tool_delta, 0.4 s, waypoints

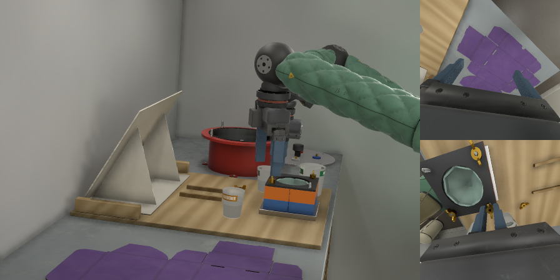R 217 445 1881, 0 100 0, -97 0 23, 16. L 144 342 1427, 0 100 0, 19 0 -98, 110. Base. Camera 576, 1 21 98, 100 -7 0

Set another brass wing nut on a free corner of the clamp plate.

R499500509500500500484 L500500500500500500500 B500500500
